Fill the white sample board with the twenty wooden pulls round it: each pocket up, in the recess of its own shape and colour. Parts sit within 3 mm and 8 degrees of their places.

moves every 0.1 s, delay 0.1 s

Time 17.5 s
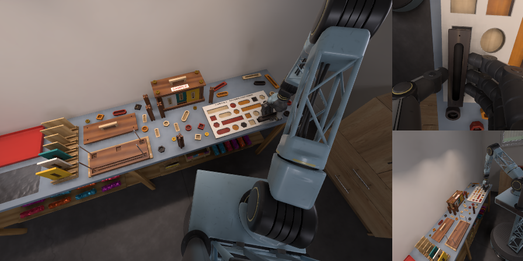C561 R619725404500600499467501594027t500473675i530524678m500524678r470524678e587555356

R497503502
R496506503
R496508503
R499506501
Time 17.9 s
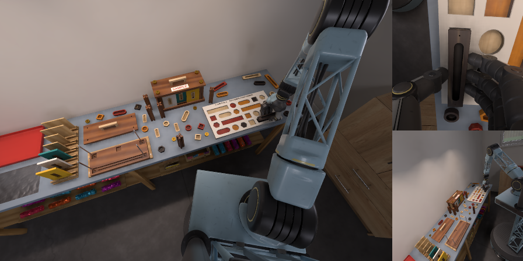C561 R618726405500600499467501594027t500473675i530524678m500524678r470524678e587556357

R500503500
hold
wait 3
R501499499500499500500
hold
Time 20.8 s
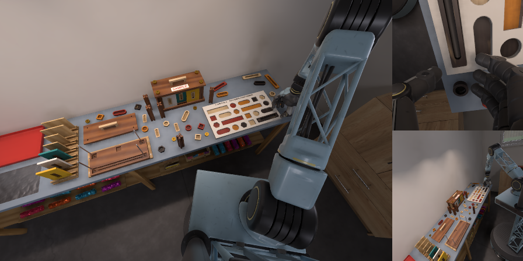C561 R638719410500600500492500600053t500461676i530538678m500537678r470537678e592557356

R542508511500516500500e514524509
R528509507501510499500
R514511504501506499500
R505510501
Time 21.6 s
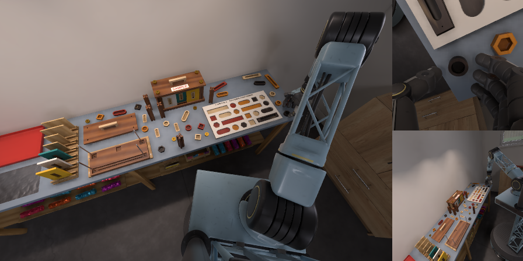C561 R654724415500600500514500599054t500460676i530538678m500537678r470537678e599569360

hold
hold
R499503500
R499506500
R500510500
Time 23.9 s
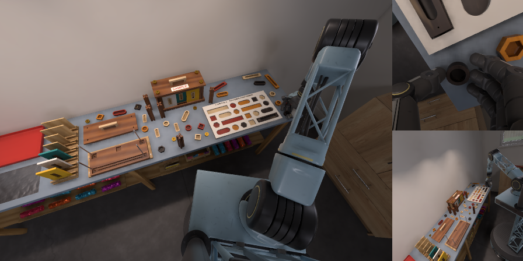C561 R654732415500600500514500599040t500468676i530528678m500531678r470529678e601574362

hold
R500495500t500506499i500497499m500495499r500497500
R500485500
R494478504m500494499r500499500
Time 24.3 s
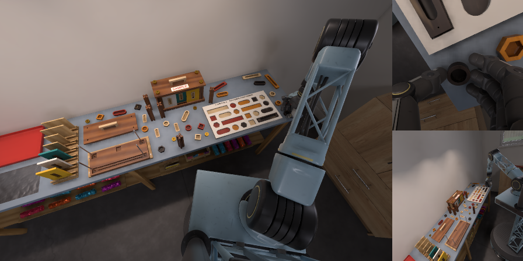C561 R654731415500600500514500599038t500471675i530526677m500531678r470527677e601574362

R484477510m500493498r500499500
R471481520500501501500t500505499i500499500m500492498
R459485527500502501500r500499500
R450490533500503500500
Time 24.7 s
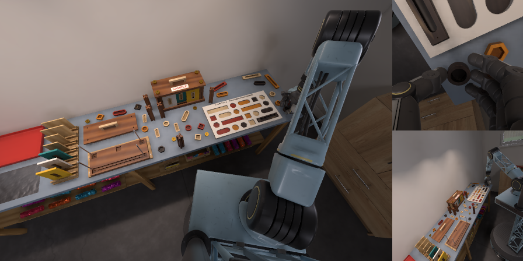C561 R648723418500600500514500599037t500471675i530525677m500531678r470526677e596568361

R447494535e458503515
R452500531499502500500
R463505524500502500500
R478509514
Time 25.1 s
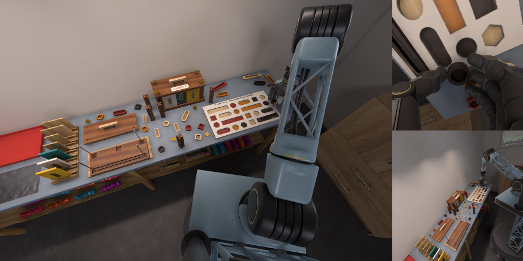C561 R629720431500600500517500598037t500471675i530524677m500531678r470525677e581568366

R490512507
R497511502
hold
R500501499
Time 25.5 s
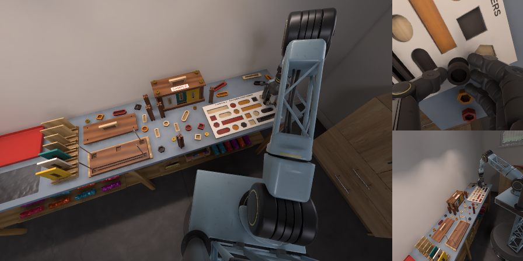C561 R622725435500600500519500598037t500471675i530524677m500531678r470525677e577572368

hold
hold
R500503501
R499505501
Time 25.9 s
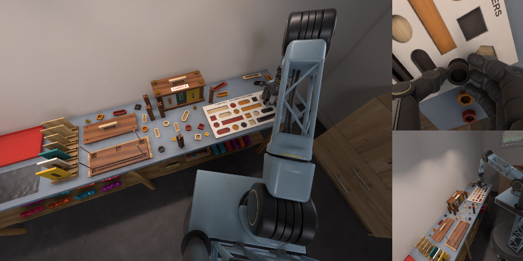C561 R622725435500600500519500598037t500471675i530524677m500531678r470525677e577572368

R499507501
R499505500
R500503500
hold
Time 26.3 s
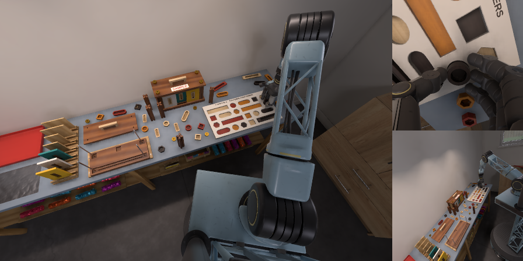C561 R622727435500600500519500598037t500471675i530524677m500531678r470525677e578574369

hold
hold
Rt500502500m500496499
R500499499t500499500m500499500
Ri500501500m500501500r500501500
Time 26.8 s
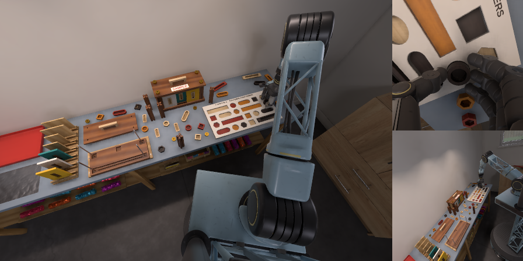C561 R622727435500600500519500598037t500471675i530524677m500531678r470525677e578574369

hold
Rt500499500i500502500m500501500r500502500
Ri500502500m500501500r500502500
Rt500495500i500506500m500505500r500506500
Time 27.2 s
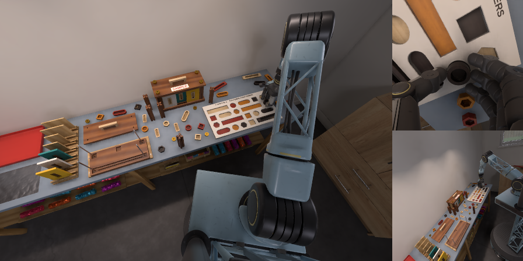C561 R622727435500600500519500598040t500469676i530525677m500533679r470526677e578574369

Rt500494500i500508500r500507500
Rt500495500m500503499
Ri500505501m500500499r500504501
Rm500498500
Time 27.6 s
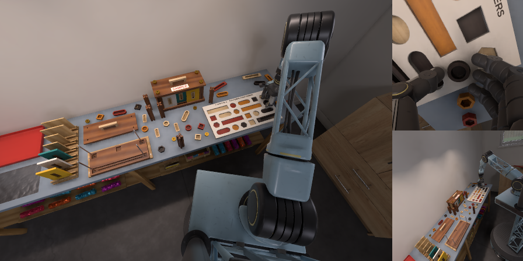C561 R622727435500600500519500598049t500464676i530532677m500537678r470532678e578574369

R500494500t500497500i500504500m500501500r500504500
R500486501t500497500i500503500
R505480507500501500500r500503500
R513483517500503500500
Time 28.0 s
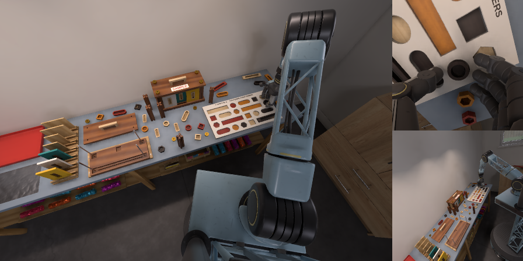C561 R622725435500600500519500598051t500462676i530536678m500537678r470536678e577572368

R523490530499505500500
R530497541499506500500
R532502542500506500500
R529505536501506500500
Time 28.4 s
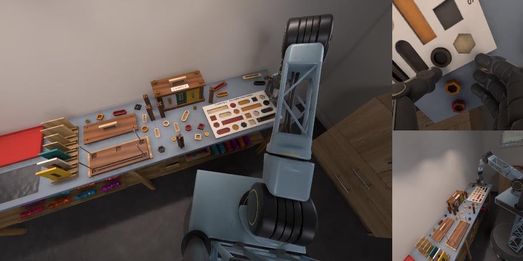C561 R630720446500600499524501597053t500461676i530537678m500538678r470537678e580578371

R519509525501504500500
R510512514
R503511506501501500500
R501505501
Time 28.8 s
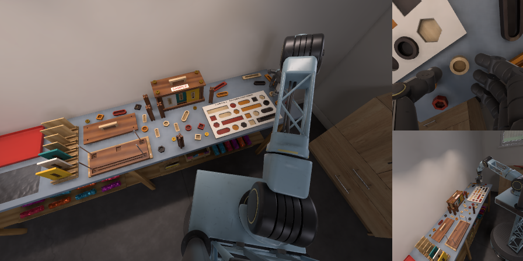C561 R638723457500600499530501595053t500461676i530537678m500538678r470537678e586593374

R500501500
hold
hold
R500503500
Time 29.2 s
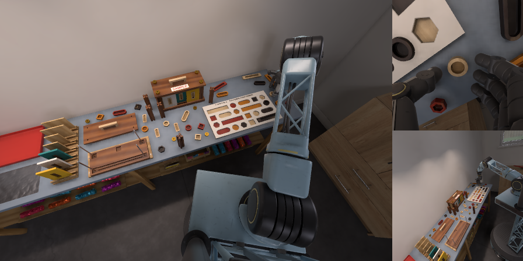C561 R638725457500600500531500595053t500461676i530537678m500538678r470537678e587594374

R499506500
R499511500
R499512500
R500512500
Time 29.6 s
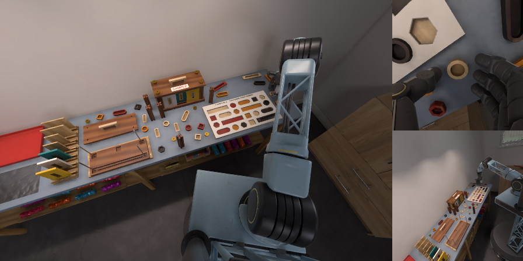C561 R638728458500600500531500595053t500461676i530537678m500538678r470537678e587595375

R500510500
R500507500
R500505500
hold
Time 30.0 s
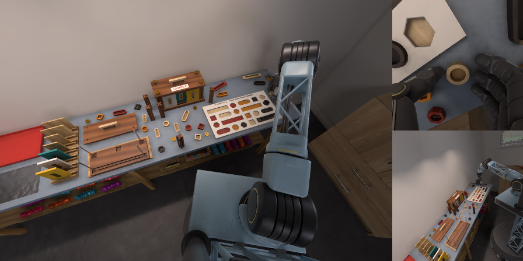C561 R638731458500600500531500595053t500461676i530537678m500538678r470537678e587598375

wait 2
Rt500501500i500499500m500499500r500498500
Rt500505500i500495500m500495500r500495500
Rt500508500i500492500m500492500r500491500
Rt500510500i500490500m500489500r500495500
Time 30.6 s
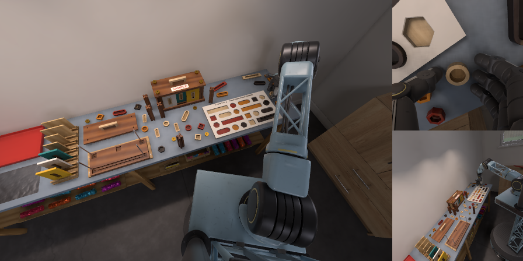C561 R638732458500600500531500595049t500463676i530535678m500535678r470535678e587599375

Rt500505500i500496500m500495500r500495500
Rt500501500i500496500m500499500r500495500
Rt500502499i500501500m500499499r500498499
Rt500505499i500499500m500497499r500498499
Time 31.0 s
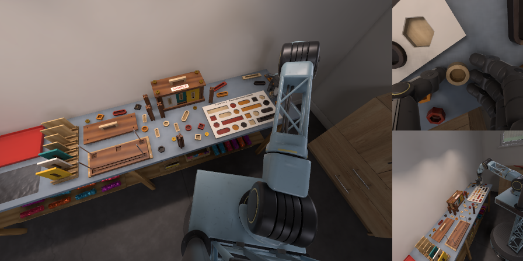C561 R638732458500600500531500595040t500468676i530528678m500531678r470528678e587599375

R500498499t500506498m500496499r500499499
R500489499t500506498i500498499m500495499r500498499
R498479497t500506499m500494499r500498500e492483498
R490474488500501499500t500505499
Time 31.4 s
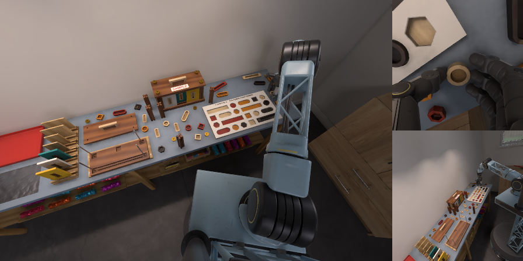C561 R638729457500600500531500595038t500470675i530527677m500531678r470526677e587597375

R479475476500502500500i500499500
R468478463500503500500i500499500m500493498r500499500
R462481455499504500500
R455488449499505500500
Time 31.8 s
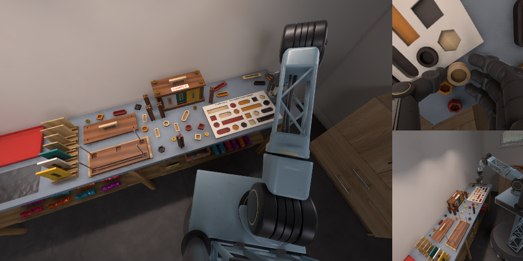C561 R629720447500600501533499594038t500470675i530526677m500531678r470525677e580581372

R453494446499505500500
R453501445499505500500
R455506447499505500500
R461510456499504501500
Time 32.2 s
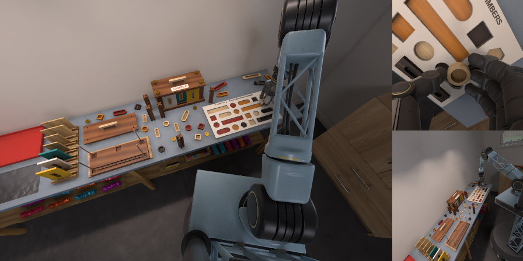C561 R611718425501600501540499592037t500470675i530525677m500531678r470525677e569562364

R472511466499503501500e486490495
R484513480e492500501
R492515491e497507505
R498511498e502507505
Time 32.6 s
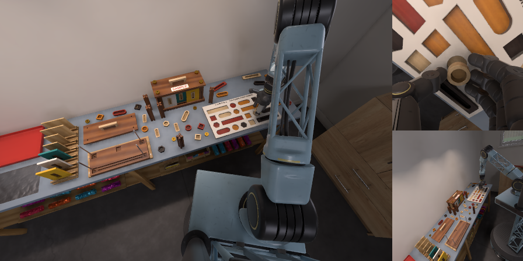C561 R601723413500600501543499590037t500470675i530525677m500531678r470525677e564556361

R501504500499500500500e501504502
hold
R500500500
hold
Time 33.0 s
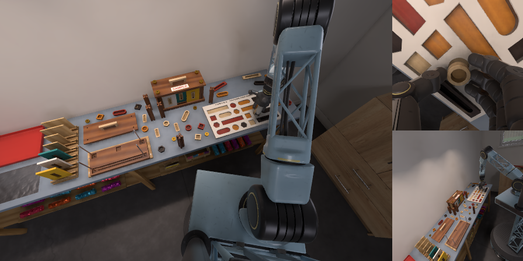C561 R601725413500600500543500590037t500470675i530525677m500531678r470525677e564558362

R500501501
R499503501
R498506501
R499507501
hold
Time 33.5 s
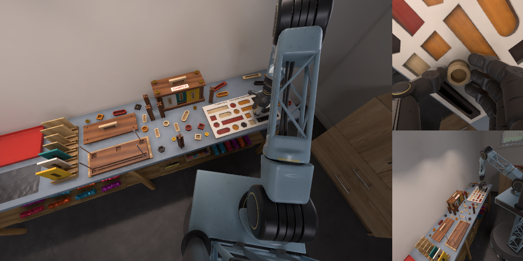C561 R601726413500600500543500590037t500470675i530525677m500531678r470525677e564559363

R500502500
R500500500
hold
hold
Rt500502499m500496499
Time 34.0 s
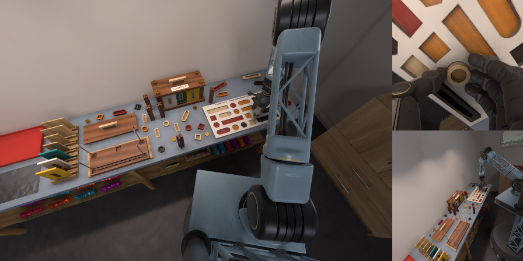C561 R600727413500600500543500590038t500470675i530525677m500531678r470525677e564560364

R501499499t500501500m500499500
Rt500499500i500501500m500501500r500501500
hold
Rt500499500i500502500m500501500r500502500
Rt500498500i500502500m500501500r500502500
Rt500495500i500505500m500505500r500505500
Rm500504500
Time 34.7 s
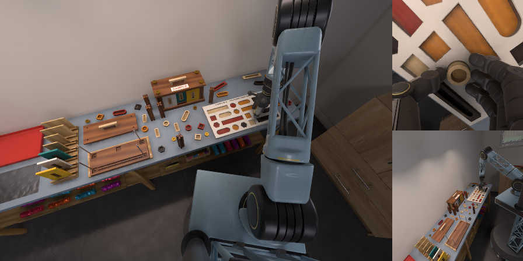C561 R601727413500600500543500590041t500469675i530527677m500533678r470527677e564560363

Ri500505500m500502499r500506500
Ri500504501m500499500
Rt500498501m500498500r500504501
R500495500i500503501m500499501r500503501
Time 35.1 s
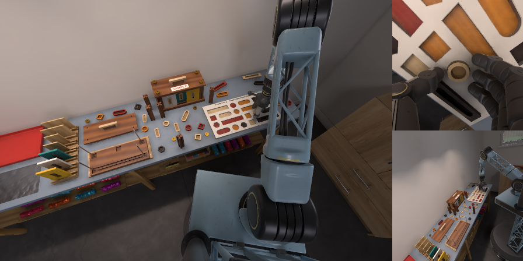C561 R601727413500600500543500590048t500465675i530532677m500536678r470532677e564560363

R501486500t500498500m500499500
R507480503500498500500i500502500m500501500
R518482507500496500500r500501500
R534486513500493500500m500501500
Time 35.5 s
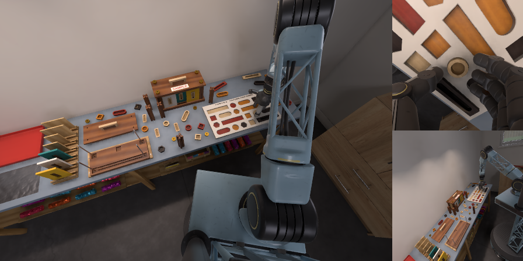C561 R602723414500600500542500591049t500463676i530535678m500535678r470535678e564557362

R549489518500490500500
R558490522500487500500
R562493524500486500500
R563498524500485500500e540524505
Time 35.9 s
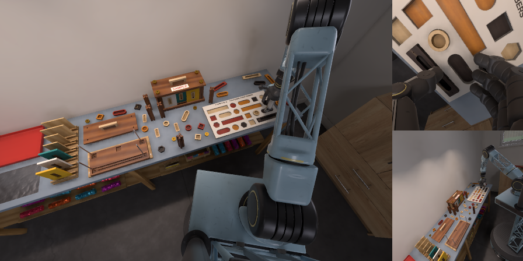C561 R619718420500600500530500595050t500462676i530535678m500536678r470535678e574559362

R564502524500486500500e541529506
R562506524501486500500e541533505
R561509523501487500500
R553510520501488500500
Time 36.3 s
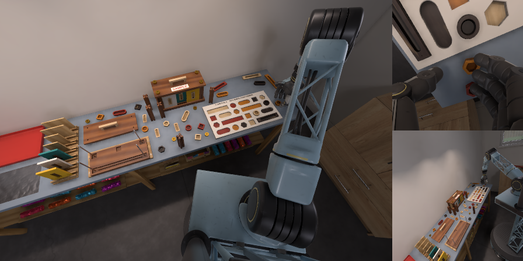C561 R644718430500600499511501599050t500462676i530535678m500536678r470535678e591570364

R542510516501490500500
R527510511501493499500
R515512506501497499500
R505510503
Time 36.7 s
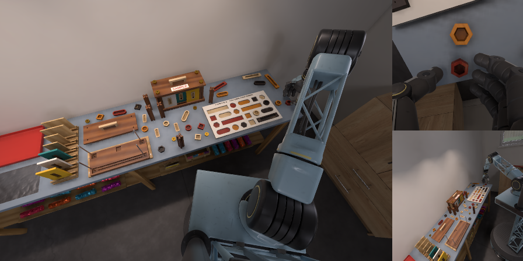C561 R661722437500600499496501600050t500462676i530535678m500536678r470535678e603584365

R501506500
hold
hold
hold
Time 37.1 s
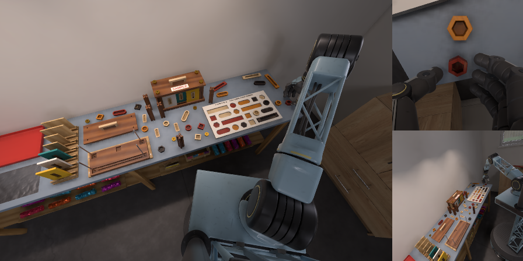C561 R663725438500600500496500600050t500462676i530535678m500536678r470535678e605586366

R500503500
R500506500
R499511500
R499512500
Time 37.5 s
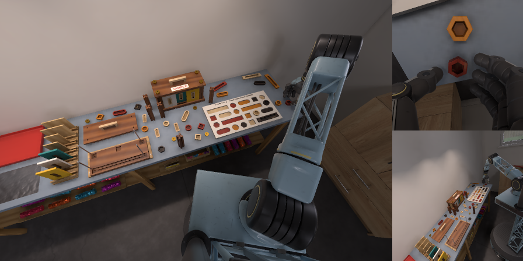C561 R663726438500600500496500600050t500462676i530535678m500536678r470535678e605587366

R500512500
R500510500
R500508500
R500505500
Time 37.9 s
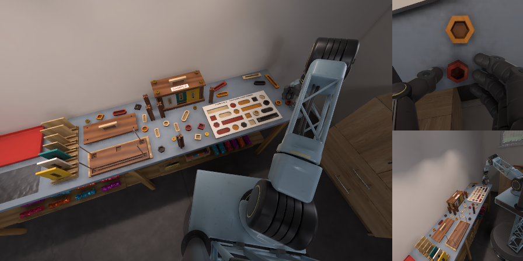C561 R663730438500600500496500600050t500462676i530535678m500536678r470535678e605590366

hold
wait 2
Rt500501500i500498500m500498500r500498500
Rt500505500i500495500m500494500r500494500
Rt500508500i500491500m500491500r500491500
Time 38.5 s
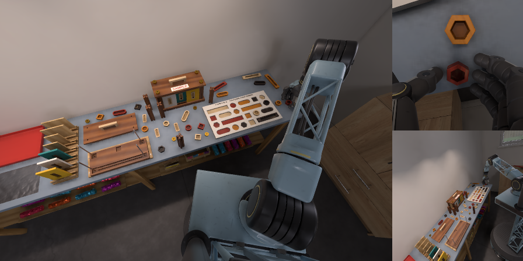C561 R663732438500600500496500600050t500462676i530535678m500536678r470535678e606591367

Rt500511500i500494500m500495500r500495500
Rt500504500i500495500m500494500r500495500
Rt500504500i500496500m500495500r500496500
Rt500501500i500499500m500497499r500498500
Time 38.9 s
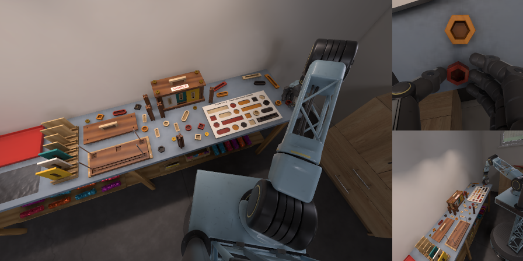C561 R663732438500600500496500600036t500470676i530528678m500529678r470528678e606591367

Rt500504498i500499499m500497498r500498499
R500499500t500506498i500499499m500496498
R499490500r500499499
R497480500500499500500t500506499i500498500m500494499r500498500
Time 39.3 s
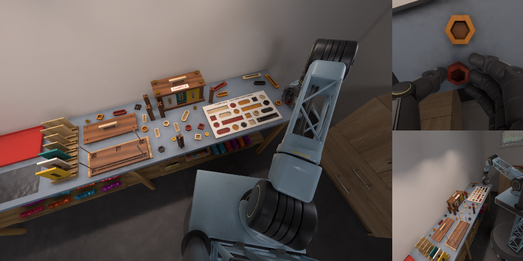C561 R663732438500600500496500600034t500471675i530526677m500529678r470525678e606591367

R487476498500496500500t500505499m500493499
R473479496500493500500
R455483493500488500500i500499500
R443483491500484500500i500499500m500492498r500499500e468461496
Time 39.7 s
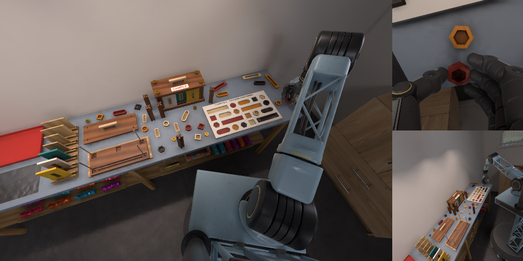C561 R658724437500600500491500600034t500472675i530524677m500529678r470523677e602582365

R434485487499482500500
R432486485499481500500
R431489483499481501500
R432491482499481501500
